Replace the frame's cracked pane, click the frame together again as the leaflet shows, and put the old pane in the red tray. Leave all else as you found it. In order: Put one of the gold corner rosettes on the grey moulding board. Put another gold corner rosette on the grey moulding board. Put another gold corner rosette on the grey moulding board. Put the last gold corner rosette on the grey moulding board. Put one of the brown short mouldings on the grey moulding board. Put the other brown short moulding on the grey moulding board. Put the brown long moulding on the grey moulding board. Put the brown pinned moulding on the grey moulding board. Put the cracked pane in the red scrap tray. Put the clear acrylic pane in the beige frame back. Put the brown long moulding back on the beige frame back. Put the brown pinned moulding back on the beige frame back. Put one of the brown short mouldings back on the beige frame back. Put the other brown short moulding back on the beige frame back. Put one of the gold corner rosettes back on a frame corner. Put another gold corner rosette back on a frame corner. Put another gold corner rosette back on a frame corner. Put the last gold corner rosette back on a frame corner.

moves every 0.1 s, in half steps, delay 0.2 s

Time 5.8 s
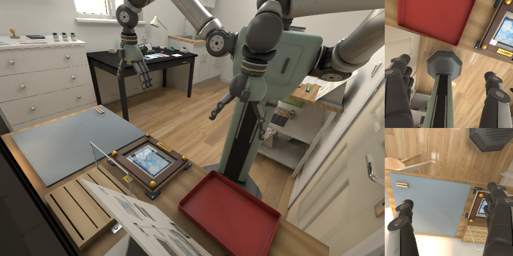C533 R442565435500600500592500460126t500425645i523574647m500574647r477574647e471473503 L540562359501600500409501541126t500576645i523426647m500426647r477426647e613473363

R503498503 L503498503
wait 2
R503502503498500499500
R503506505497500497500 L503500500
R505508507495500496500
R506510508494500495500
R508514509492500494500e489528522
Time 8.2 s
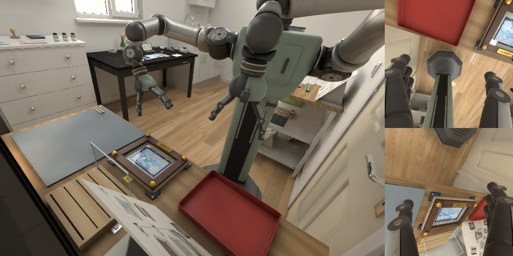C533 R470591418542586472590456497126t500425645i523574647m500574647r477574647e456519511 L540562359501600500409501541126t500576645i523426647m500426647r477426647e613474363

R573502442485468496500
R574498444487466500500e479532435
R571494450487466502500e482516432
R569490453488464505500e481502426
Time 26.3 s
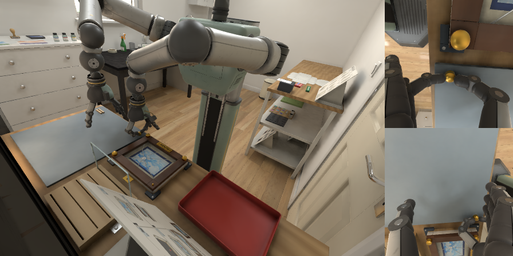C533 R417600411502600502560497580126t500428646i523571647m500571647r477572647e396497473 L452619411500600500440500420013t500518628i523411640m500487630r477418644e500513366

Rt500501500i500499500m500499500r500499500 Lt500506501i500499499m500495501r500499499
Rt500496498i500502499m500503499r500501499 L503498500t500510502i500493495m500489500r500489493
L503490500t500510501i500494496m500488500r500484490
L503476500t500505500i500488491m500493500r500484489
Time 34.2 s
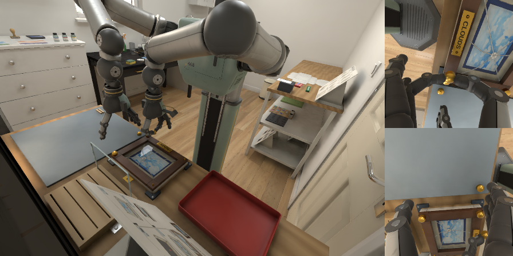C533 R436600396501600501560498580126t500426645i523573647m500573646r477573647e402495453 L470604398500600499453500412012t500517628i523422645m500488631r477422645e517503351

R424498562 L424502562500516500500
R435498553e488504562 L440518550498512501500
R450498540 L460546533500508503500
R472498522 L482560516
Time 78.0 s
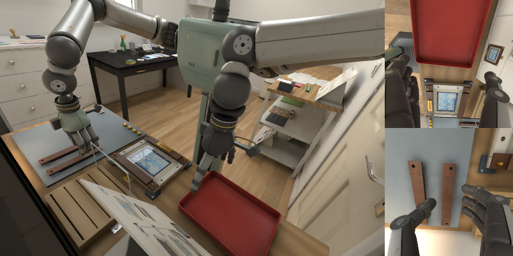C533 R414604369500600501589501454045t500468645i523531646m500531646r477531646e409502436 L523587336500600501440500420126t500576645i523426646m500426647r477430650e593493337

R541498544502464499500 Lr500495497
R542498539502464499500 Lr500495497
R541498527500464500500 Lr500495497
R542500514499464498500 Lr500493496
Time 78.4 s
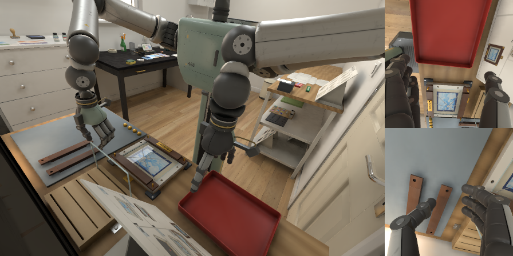C533 R423604378500600501598501480045t500468645i523531646m500531646r477531646e407498442 L523587336500600501440501420126t500576645i523426646m500426647r477430650e593493337

R543500502500464497500 Lr500495497
R542498487502464499500 Lr500493496
R543498474500464500500e533492460 Lr500495497
R545500466500464500500e536492457 Lr500495497
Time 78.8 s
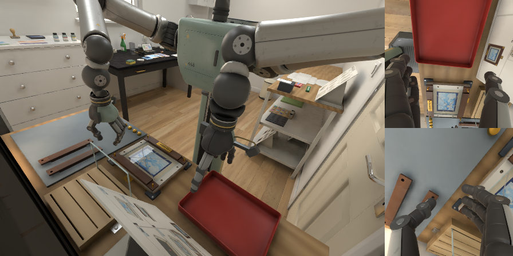C533 R434604381500600501599500511045t500468645i523531646m500531646r477531646e409496440 L522587336500600501440501420126t500576645i523426646m500426647r477430650e593493337

R544498462500464500500e538498453 Lr500495497
R543498460499464498500e538500456 Lr500495497
R543500460499464498500 Lr500495497
R541500461499464498500 Lr500495497
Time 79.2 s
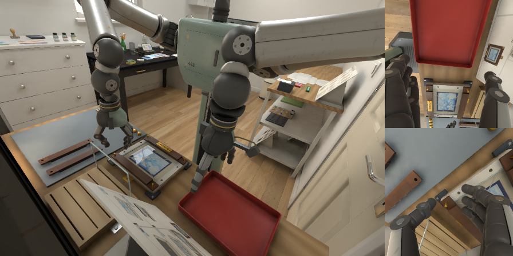C533 R442604374499600501594500534045t500468645i523531646m500531646r477531646e415494433 L523587335500600501440500420126t500576645i523426646m500426647r477430650e593493337

R541498461500466500500 Lr500495497
R543498460500464500500 Lr500495497
R543498460499464498500 Lr500495497
R542498463499464498500 Lr500494496
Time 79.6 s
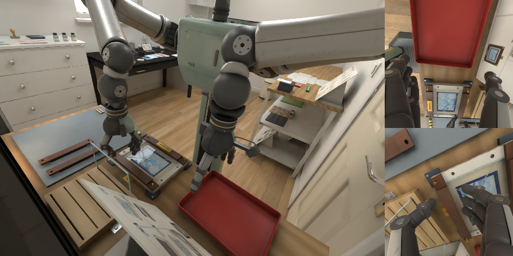C533 R452604364500600501579500561045t500468645i523531646m500531646r477531646e427494422 L523587335500600501440501420126t500576645i523426646m500426647r477430650e593493337

R534504469497470500500 Lr500495497
R524516478498480501500 Lr500493496
R512516489500490500500 Lr500495497
R504508499 Lr500495497
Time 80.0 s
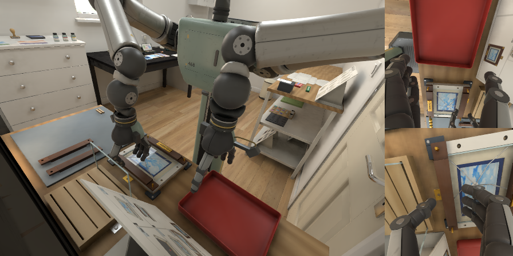C533 R460604356500600500564500577045t500468645i523531646m500531646r477531646e433495417 L523587335500600501440500420126t500576645i523426646m500426647r477430650e593493337

R500500503 Lr500495497
Lr500495497
Lr500495497
R501506502t500503500i500497500m500497500r500498500 Lr500494496
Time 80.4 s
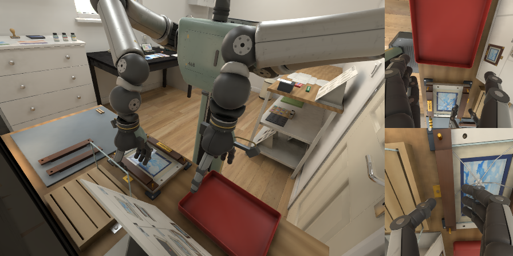C533 R462606355500600501560499580045t500468645i523531646m500531646r477531646e435497415 L523587335500600501440501420126t500576645i523426646m500426647r477430650e593493337

R500518500498498501500t500504500i500495500m500496500r500496500 Lr500495497
R500522500t500504500m500496500 Lr500494496
R501516502t500504500i500495500m500496500r500496500 Lr500495497
R500508503t500504500i500495500m500496500r500496500e507504495 Lr500495497
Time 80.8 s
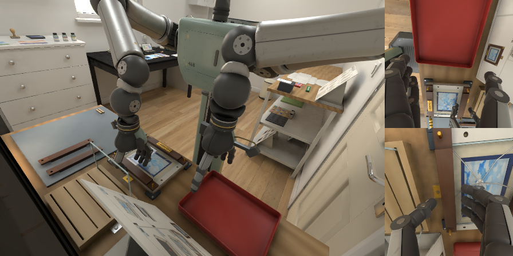C533 R462608354500600500560500580042t500469645i523529646m500529646r477529646e436498414 L523587335500600501440500420126t500576645i523426646m500426647r477430650e593493337

Rt500504500i500495500m500496500 Lr500495497
Rt500504500i500495500m500496500r500496500 Lr500494496
Rt500504500i500495500m500496500r500496500 Lr500495497
Rt500504500i500495500m500496500 Lr500495497
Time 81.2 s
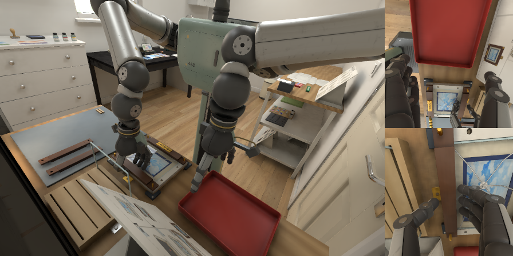C533 R462611354500600500560500580033t500474645i523523646m500524646r477525646e436499414 L523587335500600501440501420126t500576645i523426646m500426647r477430650e593493337

Rt500504500i500495500m500496500r500496500 Lr500495497
Rt500504501i500501500m500496501r500497501 Lr500495497
Rt500499500m500496500r500497500 Lr500493496
Rm500501500r500496500 Lr500494496
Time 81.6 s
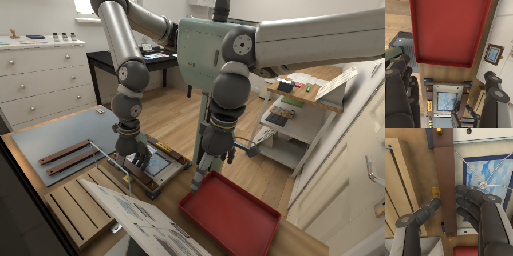C533 R462611354500600500560500580025t500477645i523519647m500520646r477520646e436499414 L523587335500600501440500420126t500576645i523426646m500426647r477431650e593493337

Rt500505498i500496499m500498499r500499499 Lr500494496
Rt500512496i500492498m500495498r500496499 Lr500495497
Rt500518494i500489497m500491497r500493498 Lr500495497
Rt500517494m500490497r500492498 Lr500495497
Rr500492497 Lr500495497
Ri500490497 Lr500495497
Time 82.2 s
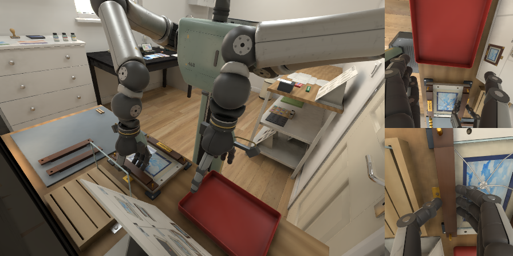C533 R462611354500600500560500580022t500479644i523519647m500519646r477519646e436499414 L523587335500600501440501420126t500576645i523426646m500426647r477430650e593493337

Lr500495497
Lr500495497
Lr500495497
Lr500495497
Lr500494496
R500494503 Lr500495497
R500484503 Lr500495497
R500478503 Lr500495497
R500476503 Lr500494496
R500476503 Lr500494496
R500476503 Lr500494496
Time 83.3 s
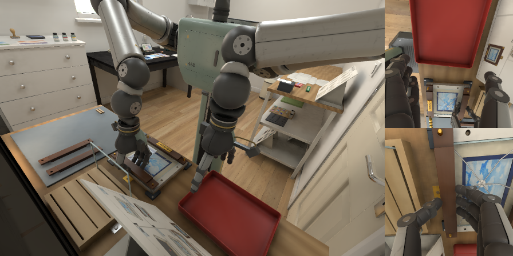C533 R462608354500600500560500580022t500479644i523519647m500519646r477519646e436497414 L523587335500600501440501420126t500576645i523426646m500426647r477431650e593493337

R495474506 Lr500495497
R486466515 Lr500495497
R467470536 Lr500495497
R442484560502500499500 Lr500495497
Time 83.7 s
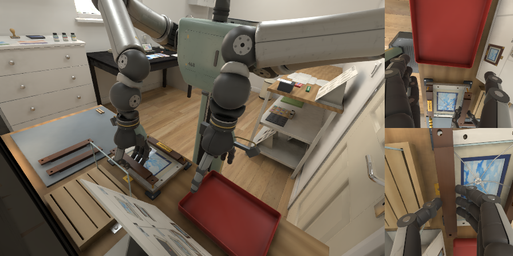C533 R461603355500600500560500580022t500479644i523519647m500519646r477519646e436494416 L523587335500600501440501420126t500576645i523426646m500426647r477430650e593493337

R427496576e437482557 Lr500495497
R422498580e439482563 Lr500495497
R422498580e432496570 Lr500494496
R425498578e430512571 Lr500494496
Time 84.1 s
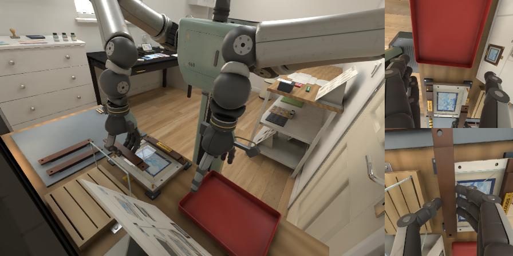C533 R448600368500600500560500580022t500479644i523519647m500519646r477519646e422488430 L522587335500600501440501420126t500576645i523426646m500426647r477430650e593493337

R425500580e431520579 Lr500494496
R423500579e437522581 Lr500495497
R423498579e443526582 Lr500495497
R425498578e450526585 Lr500495497
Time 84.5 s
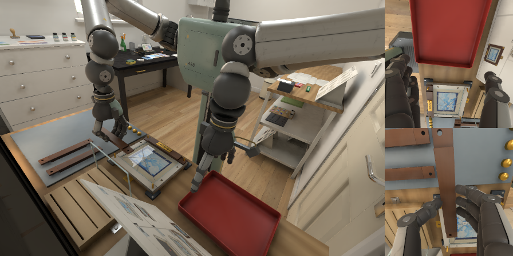C533 R434600382500600500560500580022t500479644i523519647m500519646r477519646e410490443 L523587335500600501440501420126t500576645i523426646m500426647r477430650e593493337

R435516568e463528568 Lr500495497
R454542550e470546541 Lr500495497
R475558527e478556513 Lr500495497
R491560511 Lr500495497
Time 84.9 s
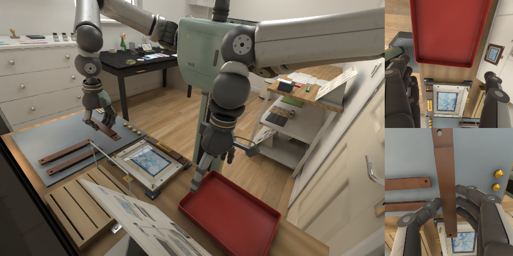C533 R417601398500600500560500580022t500479644i523519647m500519646r477519646e399496461 L522587336500600501440501420126t500576645i523426646m500426647r477430650e593493337

R500546503 Lr500493496
R501528502 Lr500495497
R501512502 Lr500493496
Lr500495497
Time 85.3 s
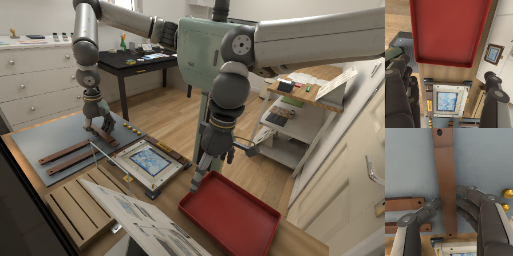C533 R414613401500600500560500580022t500479644i523519647m500519646r477519646e395505463 L522587335500600501440501420126t500576645i523426646m500426647r477430650e593493337

Lr500495497
Lr500495497
Lr500495497
Rt500508498i500495499m500495499r500496499 Lr500495497
R501498502t500499500i500499500m500499500r500499500 Lr500495497
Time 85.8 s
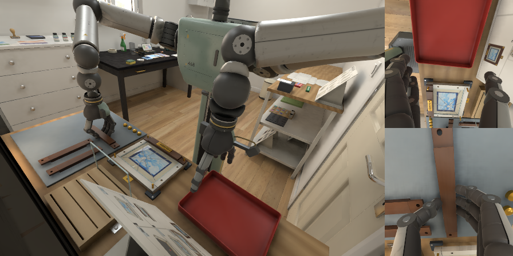C533 R414615402500600500560500580023t500479645i523519647m500519647r477519646e395506462 L522587336500600501440501420126t500576645i523426646m500426647r477430650e593493337

Ri500501500m500501500r500501500 Lr500495497
Lr500495497
Rt500500499i500501500m500501500r500501500 Lr500495497
Rt500499500i500501500m500501500r500501500 Lr500494496
R501494502t500495500i500506500m500506500r500505500 Lr500495497
R501486502t500490500i500510500m500509500r500509500 Lr500495497
R504466502t500490500m500509500r500509500 Lr500495497
R508444501t500494500 Lr500494496
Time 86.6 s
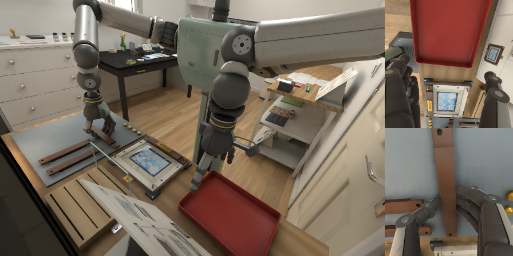C533 R414614401500600500560500580028t500476645i523521647m500521647r477521646e395506463 L522587336500600501440501420126t500576645i523426646m500426647r477430650e593493337

R533442494 Lr500494496
R567466484 Lr500494496
R593486478e524486441 Lr500495497
R600498475 Lr500495497
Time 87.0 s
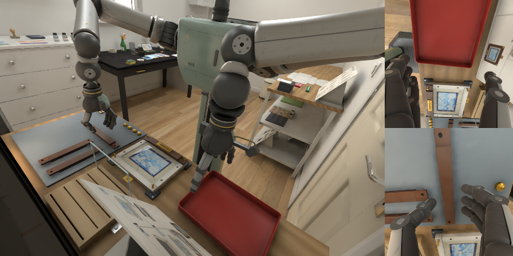C533 R419604400500600500560500580045t500468645i523530647m500530647r477530646e397500462 L522587336500600501440500420126t500576645i523426646m500426647r477430650e593493337

R603498476 Lr500495497
R603500479 Lr500495497
R601498477 Lr500495497
R603498476e547498425 Lr500495497
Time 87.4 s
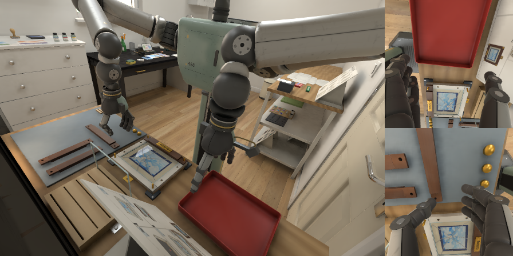C533 R438603396499600501560500580045t500468645i523530647m500530647r477530646e402499451 L523587335500600501440501420126t500576645i523426646m500426647r477430650e593493337

R601498477e552496429 Lr500494496
R603500476 Lr500494496
R601500477 Lr500494496
R600498478 Lr500495497
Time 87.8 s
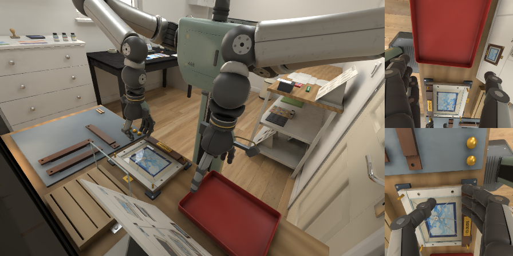C533 R460603390500600501560500580045t500468645i523530647m500530647r477530646e412499435 L523587335500600501440501420126t500576645i523426646m500426647r477430650e593493337

R581504482497500500500 Lr500495497
R554516489 Lr500495497
R529518496 Lr500495497
Lr500495497
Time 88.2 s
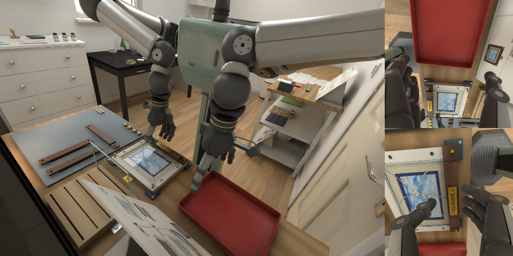C533 R480604385499600501560500580045t500468645i523530647m500530647r477530646e425501421 L523587335500600501440500420126t500576645i523426646m500426647r477430650e593493337

Lr500495497
R500498503 Lr500495497
Lr500493496
Lr500495497
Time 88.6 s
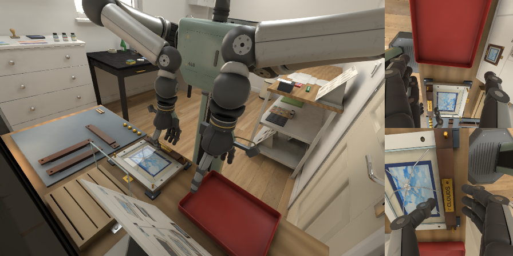C533 R484606384500600500560500580045t500468645i523530647m500530647r477530646e427503418 L522587335500600501440501420126t500576645i523426646m500426647r477430650e593493337

R500502503t500501500i500498500m500498500r500499500 Lr500493496
R500512503t500505500i500494500m500495500r500495500 Lr500495497
R498524504 Lr500495497
R500522503i500494500m500495500 Lr500495497
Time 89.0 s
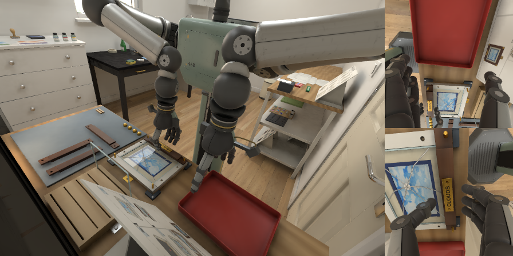C533 R484607384500600500560500580044t500468645i523530647m500530647r477530646e427503418 L523587335500600501440501420126t500576645i523426646m500426647r477430650e593493337

R500514503t500505500i500494500m500495500r500496500 Lr500495497
Rt500505500i500494500m500495500r500496500 Lr500495497
Ri500494500m500495500r500496500 Lr500495497
Rt500505500i500494500m500495500r500496500 Lr500495497
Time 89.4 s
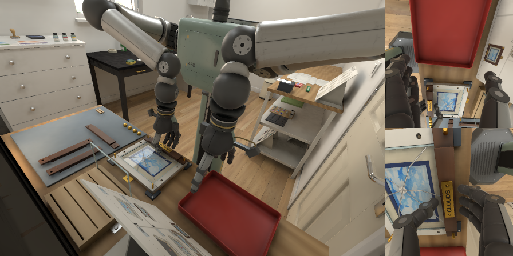C533 R484611384500600500560500580034t500473645i523523647m500525647r477525646e428506417 L523587335500600501440501420126t500576645i523426646m500426647r477430650e593493337

Rt500504500i500494500m500495500r500496500 Lr500495497
Rt500499500i500499499m500495500r500496500 Lr500495497
Rt500499500i500500499m500499500r500496500 Lr500495497
Rr500496500 Lr500493496
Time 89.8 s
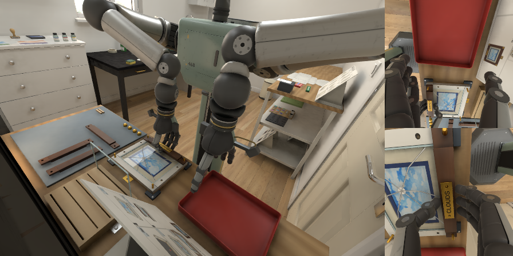C533 R484611384500600500560500580025t500477645i523519647m500519647r477521646e428506417 L523587335500600501440500420126t500576645i523426646m500426647r477430650e593493337

Rt500502499i500498499m500498499r500501500 Lr500494496
Rt500508498i500495499m500494498r500497499 Lr500494496
Rt500514495i500491498m500491497r500494498 Lr500495497
Rt500517494i500489497m500489497r500491497 Lr500495497
Lr500495497
Lr500495497
Rm500489496 Lr500495497
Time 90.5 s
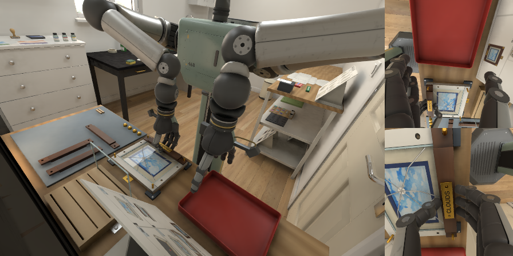C533 R484611384500600500560500580022t500478644i523518647m500518647r477518646e428506417 L523587335500600501440501420126t500576645i523426646m500426647r477430650e593493337

Lr500495497
Lr500495497
Lr500495497
Lr500495497
Lr500495497
R498496501 Lr500494496
R498490501e501488502 Lr500495497
R500482503 Lr500493496
R501476502 Lr500495497
R501476502 Lr500495497
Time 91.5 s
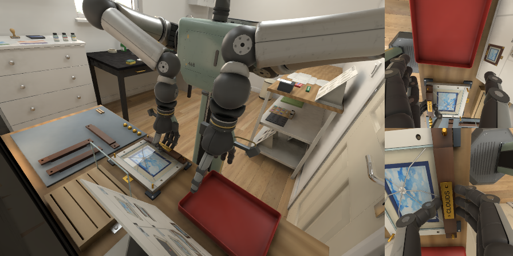C533 R484610384500600500560500580022t500478644i523518647m500518647r477518646e428505417 L523587335500600501440501420126t500576645i523426646m500426647r477430650e593493337

R500476503 Lr500495497
R498476504 Lr500495497
R489470508 Lr500494496
R472466515 Lr500493496
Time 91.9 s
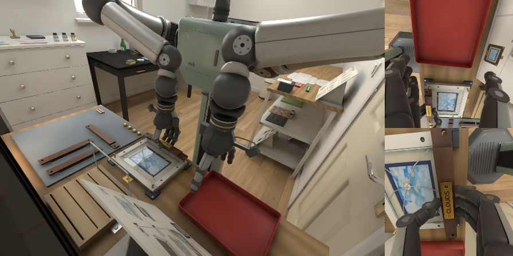C533 R484604384500600500560500580022t500478644i523518647m500517647r477518646e427501419 L523587335500600501440501420126t500576645i523426646m500426647r477430650e593493337

R440476530 Lr500495497
R415490543 Lr500495497
R401498551502500499500e430494577 Lr500495497
R401500551e436492582 Lr500495497
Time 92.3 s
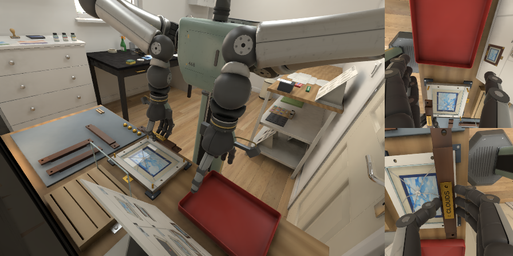C533 R472600390500600500560500580022t500478644i523517647m500517647r477518646e417498429 L523587335500600501440500420126t500576645i523426646m500426647r477430650e593493337

R403498549 Lr500495497
R403498549 Lr500495497
R400498549 Lr500495497
R400498549 Lr500495497
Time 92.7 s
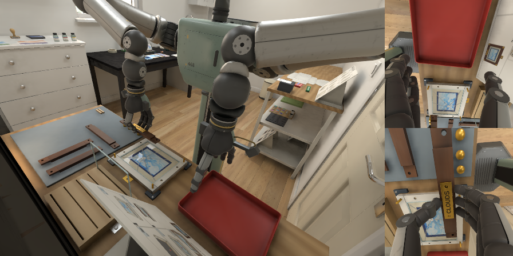C533 R453600399500600500560500580022t500478644i523517647m500517647r477518646e407497443 L522587335500600501440501420126t500576645i523426646m500426647r477430650e593493337

R403500549e466504590 Lr500495497
R409504548501500502500 Lr500495497
R428526536 Lr500494496
R454552525 Lr500494496
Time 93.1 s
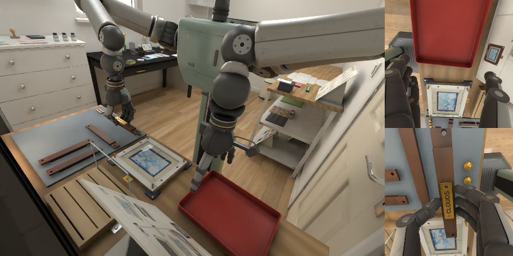C533 R429600410500600500560500580022t500478644i523517647m500517647r477518646e396499468 L522587336500600501440501420126t500576645i523426646m500426647r477430650e593493337

R478562513 Lr500494496
R493554505 Lr500495497
R502534499 Lr500495497
R503518500 Lr500495497
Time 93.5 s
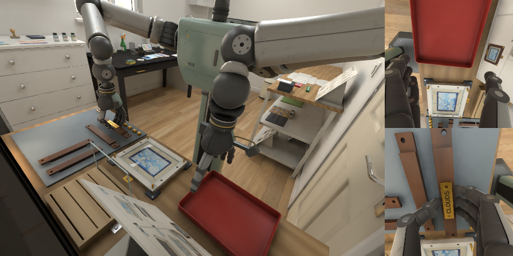C533 R423611414500600501560499580022t500478644i523517647m500517647r477518646e393505472 L522587336500600501440501420126t500576645i523426646m500426647r477430650e593493337

R502506503 Lr500495497
R501500502 Lr500495497
R501500502 Lr500495497
Lr500495497
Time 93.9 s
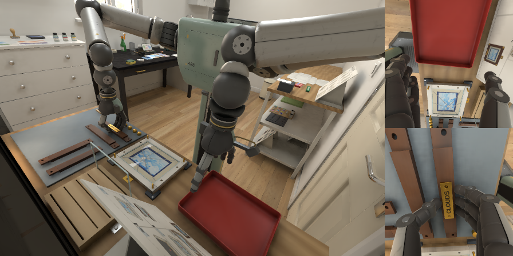C533 R423615413500600501560500580022t500478644i523517647m500517647r477518646e393508470 L522587336500600501440500420126t500576645i523426646m500426647r477430650e593493337

Rt500512496i500492497m500492497r500494498 L498498504t500498500i500503501m500501500r500497497
Rt500504499i500497499m500497499r500498499 L479496515503500498500t500495500i500506501m500505500r500501497
R501498502t500499500i500501500m500501500r500501500 L455492527508500494500t500492500i500509500m500508500r500505497
L432490539512500489500t500490500i500511500m500510500r500507497
Ri500501500m500501500r500501500 L420490547515500487500t500490499i500510499m500511499r500507498
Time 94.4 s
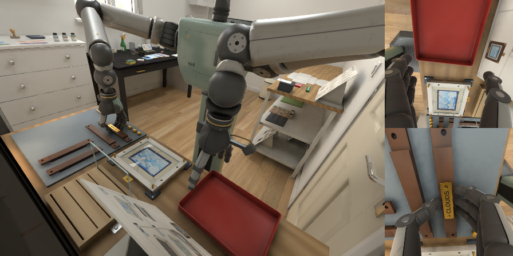C533 R423615413499600501560500580023t500477645i523518647m500518647r477518646e393508470 L519586337501600502440503420125t500572646i523430647m500429647r477432649e590492337

Rt500499500i500501500m500501500r500501500 L433490540515500490500t500492500i500510500m500511500r500508499e405488501
R501496502t500497500i500503500m500503500r500503500 L455492530511500495500t500493500i500510500m500510500r500509500e437490505
R503488500t500492500i500509500m500509500r500508500 L480496517506500498500t500494500i500511500m500510500r500510500
R503478500t500490500i500511500m500512500r500510500 Lt500493500i500511500m500511500r500511500
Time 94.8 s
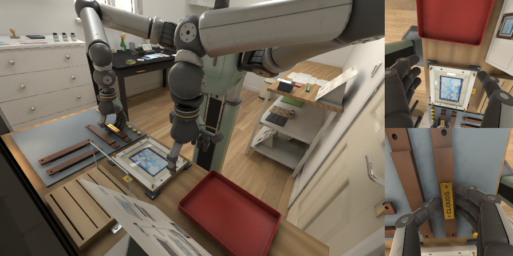C533 R422615413500600501560500580026t500476645i523520647m500520647r477520646e393508470 L504584346510599512441516421101t500562645i523443647m500443647r477441647e570489336

R504454499t500493500m500509500e506472505 L503498500t500493499i500511500m500511500r500511500
R509434491502500499500t500497500e510460500 Lt500492499i500511500m500511500r500511500
R526444464505500497500e519468457 Lt500492499i500512500m500512500r500512500
R547468435510500493500e526480415 Lt500491500i500512500m500512500r500512500
